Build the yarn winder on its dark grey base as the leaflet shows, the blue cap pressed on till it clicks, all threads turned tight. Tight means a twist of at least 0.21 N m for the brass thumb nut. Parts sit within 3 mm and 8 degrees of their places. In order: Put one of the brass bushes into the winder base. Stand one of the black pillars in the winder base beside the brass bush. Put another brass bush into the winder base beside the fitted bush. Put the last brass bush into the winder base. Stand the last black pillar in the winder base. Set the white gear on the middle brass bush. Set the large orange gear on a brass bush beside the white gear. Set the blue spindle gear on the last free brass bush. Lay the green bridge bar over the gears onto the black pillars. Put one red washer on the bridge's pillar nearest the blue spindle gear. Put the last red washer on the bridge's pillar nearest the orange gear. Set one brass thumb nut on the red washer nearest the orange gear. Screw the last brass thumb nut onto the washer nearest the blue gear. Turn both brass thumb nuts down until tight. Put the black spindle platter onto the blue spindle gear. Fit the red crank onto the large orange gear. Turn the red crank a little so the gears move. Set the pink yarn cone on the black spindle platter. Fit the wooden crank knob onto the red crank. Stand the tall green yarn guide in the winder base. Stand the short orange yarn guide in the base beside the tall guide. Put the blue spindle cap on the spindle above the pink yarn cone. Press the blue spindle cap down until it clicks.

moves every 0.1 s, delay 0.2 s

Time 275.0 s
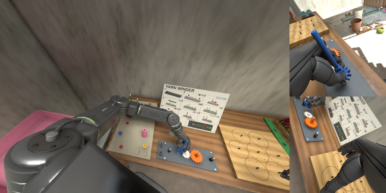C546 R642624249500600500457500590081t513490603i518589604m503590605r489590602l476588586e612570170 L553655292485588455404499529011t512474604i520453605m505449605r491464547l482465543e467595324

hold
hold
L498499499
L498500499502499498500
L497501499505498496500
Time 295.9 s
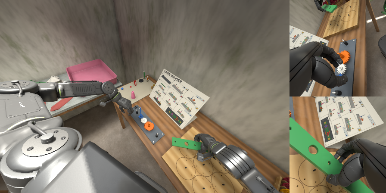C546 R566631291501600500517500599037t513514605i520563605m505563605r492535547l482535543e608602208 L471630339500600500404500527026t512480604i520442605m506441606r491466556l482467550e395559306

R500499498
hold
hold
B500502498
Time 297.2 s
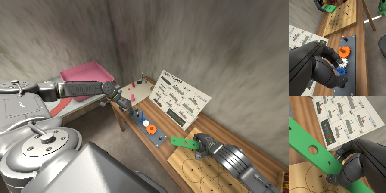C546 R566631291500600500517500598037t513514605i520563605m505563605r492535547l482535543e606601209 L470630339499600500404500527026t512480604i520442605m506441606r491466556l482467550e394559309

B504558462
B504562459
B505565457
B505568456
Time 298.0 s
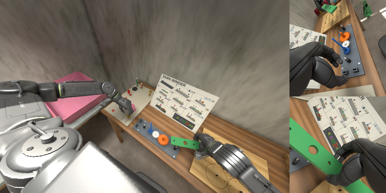C546 R566631291500600500517500598037t513514605i520563605m505563605r492535547l482535543e605601210 L470630339500600500404500527026t512480604i520442605m506441606r491466556l482467550e393559310

R501500499 B505571454
B505570455
B505568456
B505565457
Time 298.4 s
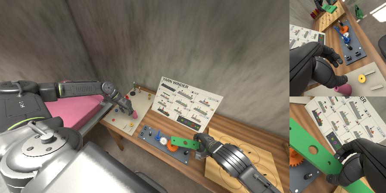C546 R566631291500600500517500598037t513514605i520563605m505563605r492535547l482535543e605601209 L470630339500600500404500527026t512480604i520442605m506441606r491466556l482467550e393559310

B504562459
B504558462
B504554465
B503549468
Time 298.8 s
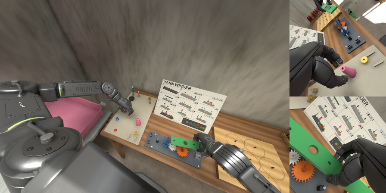C546 R566631291500600500517500598037t513514605i520563605m505563605r492535547l482535543e606601209 L471630339500600499404500527026t512480604i520442605m506441606r491466556l482467550e394559309

B503544471
B502539474
B502533478
B501527482
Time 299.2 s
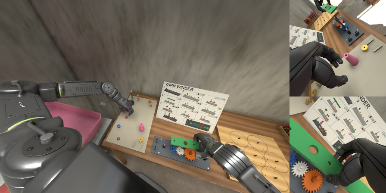C546 R566631291500600500517500598037t513514605i520563605m505563605r492535547l482535543e607601209 L471630339500600500404500527026t512480604i520442605m506441606r491466556l482467550e395559308

B501520487
B500514491
B500507496
hold
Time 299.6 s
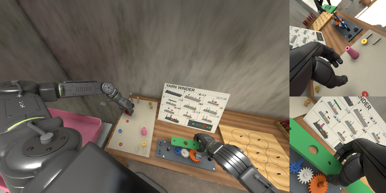C546 R567631291500600500517500598037t513514605i520563605m505563605r492535547l482535543e609601208 L471630339500600499404500527026t512480604i520442605m506441606r491466556l482467550e396559306

hold
hold
hold
hold
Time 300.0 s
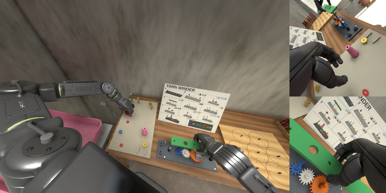C546 R566631291500600500517500598037t513514605i520563605m505563605r492535547l482535543e608601209 L471630339500600500404500527026t512480604i520442605m506441606r491466556l482467550e395559306

R499505498500501498500e503496504
R500511497499502497500e505493506
R500518497499502496500e504495505
R501522498
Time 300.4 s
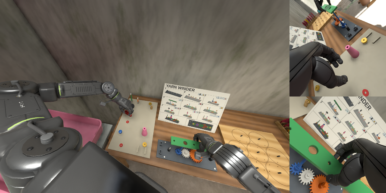C546 R566632291501600500518500598037t513514605i520563605m505563605r492535547l482535543e609600210 L470630339500600500404500527026t512480604i520442605m506441606r491466556l482467550e395559306

R500527498
R500530498
R500533498
R500533498
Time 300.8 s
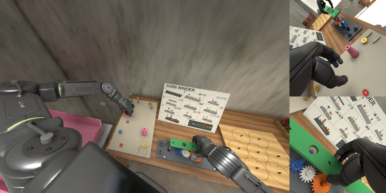C546 R566639291504600499519500598037t513514605i520563605m505563605r492535547l482535543e609601209 L470630339500600500404500527026t512480604i520442605m506441606r491466556l482467550e395559306

R500532499
R500528499
R500520499
hold
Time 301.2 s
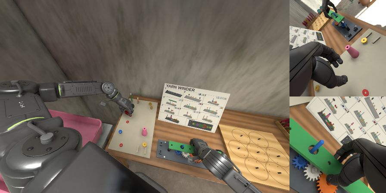C546 R566649291504600499519500598037t513514605i520563605m505563605r492535547l482535543e606604208 L470630339500600500404500527026t512480604i520442605m506441606r491466556l482467550e395559306

hold
hold
hold
Rt500523494i498488497m501488496r499501500
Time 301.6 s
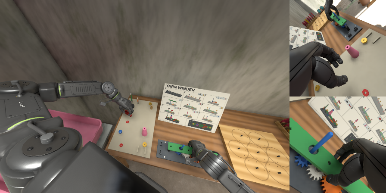C546 R566653291504600499519500598037t513514605i520563605m505563605r492535547l482535543e606605207 L470630339500600500404500527026t512480604i520442605m506441606r491466556l482467550e395559306

hold
hold
R501499498
Rt503524495i499489498m499489497
hold
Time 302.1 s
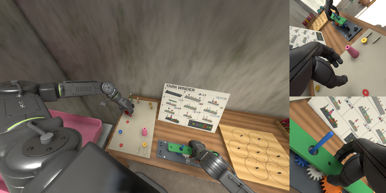C546 R566653291504600499519500598037t511513604i519562605m506563605r491536547l482535543e606605207 L470630339500600500404500527026t512480604i520442605m506441606r491466556l482467550e395559306

hold
hold
R500501499500501499500
R500502499500502499500
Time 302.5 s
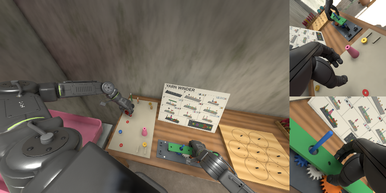C546 R566653291504600499519500598037t512514605i519563605m505563605r491536547l482535543e606604207 L470630339500600500404500527026t512480604i520442605m506441606r491466556l482467550e395559306

R499505499500503498500
R499506499
R500507499
R500507499
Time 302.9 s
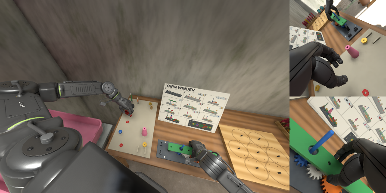C546 R566654291505600499521500598037t512514605i519563605m505563605r491536547l482535543e605606207 L470630339500600500404500527026t512480604i520442605m506441606r491466556l482467550e395559306

R500507499
R500507499
R500507499
R500507498
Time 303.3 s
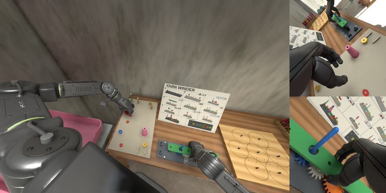C546 R566657291506600499522500598037t512514605i519563605m505563605r491536547l482535543e604606207 L470630339500600500404500527026t512480604i520442605m506441606r491466556l482467550e395559306

R500507498
R500507498t503524494m500488496
R500507499
R500507499
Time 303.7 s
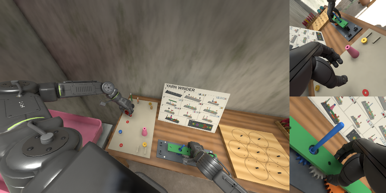C546 R566659291506600499522500598037t512514605i519563605m505563605r491536547l482535543e603607207 L470630339500600500404500527026t512480604i520442605m506441606r491466556l482467550e395559306

R500507499e500500502
R501508499
R501506499
hold
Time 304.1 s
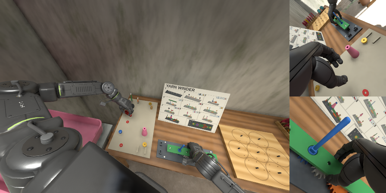C546 R566662291506600499522500598037t512514605i519563605m506563605r491536547l482535543e603607207 L470630339500600500404500527026t512480604i520442605m506441606r491466556l482467550e395559306

hold
hold
R500501499 Lt500501501i499498501m500501499
Lt500507502i499491502m499508495
Lt500518501i497480501m499518481
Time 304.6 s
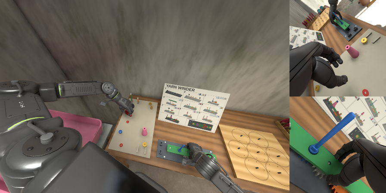C546 R566663291506600499522500598037t512514605i519563605m506563605r491536547l482535543e603607207 L470630339500600500404500527027t512480604i520441605m506441605r491466556l482467550e395559306

Lt500525499i495476499m499519469
Rt504524494 Lt500523497i494480497m498513468
Li495488497m500505477
Li498495498
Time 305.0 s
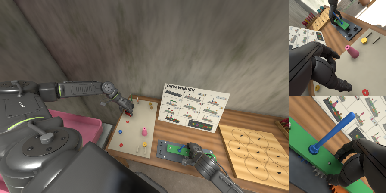C546 R566663291506600499522500598037t512514605i519563605m506563605r491536547l482535543e603607207 L470630339500600500404500527052t512504605i516416606m504462575r491466556l482467550e395559306

Li499498499m501500495
hold
hold
hold
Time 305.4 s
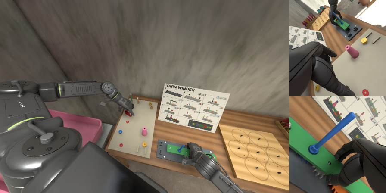C546 R566663291506600499522500598037t513514605i519563605m506563605r491536547l482535543e603607207 L470630339500600500404500527060t512510603i513413605m505463563r491466556l482467550e395559306

hold
R500499499
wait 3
Rt503523495i499489498m499489497 L500500499t501498501i500501500
R500501499t502511498i500495499m499495498 L498504503t501491500i500506500
R501499498t500499500i500501500m501500500 L496508507t500487495i499511492
R502490497m500501500 L494513510t500486489i500510490
R506477495t500499500i500501500m500501500 L492516512t500488488i500510487
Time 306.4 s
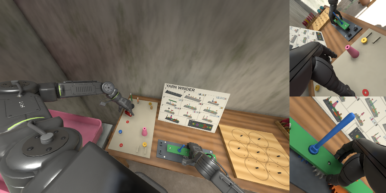C546 R566663291506600499522500598038t513513605i520563605m505563605r491536547l482535543e603608207 L470631340500600500404500527051t513505604i513419606m505463563r491466556l482467550e395559307

R518465490500499501500t500499500i500502500m500502500 L492522512t501489491i501510492
R531458483500498501500t500496500i500504500m500504500r500499501l500500501 L493526511t500494498i500501500
R542456477500496502500i500505500m500505500r500500503 L494531510501500500500t499498500i500501501m500500499r500500499l500500499
R548456474500496502500r500499504l500498504 L495533508t500497499i500503499r501500500l501500500
